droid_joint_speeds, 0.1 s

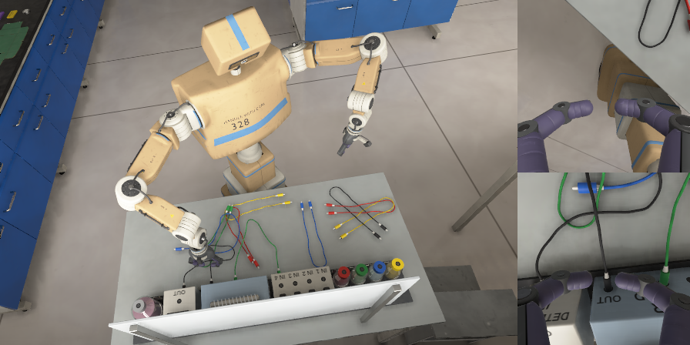R joints 96 61 -118 97 -64 -7 74, 379 -453 101, 10 -7 -99, 62 78 1, 23, tips 0 -20 130, 0 19 131. L joints 113 39 -127 111 -64 16 -98, 337 293 172, -13 -3 -99, 24 -97 0, 21, tips 0 19 130, 0 -19 131. Torso joints 571. Base. Camera 875 -434 1312, -49 27 -83, 58 81 -9

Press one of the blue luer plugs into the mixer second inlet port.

[0.00, 0.20, 0.23, 0.35, -0.42, -0.04, 1.59, 0.82, 0.000, 0.000, 0.000, 0.000, 0.000, 0.000, 0.00, 0.00, 0.00, 0.00, 0.00, 0.00, 0.00, 0.83, 0.000, 0.000, 0.000, 0.000, 0.000, 0.000, -0.001, 0.000, 0.000, 0.00]
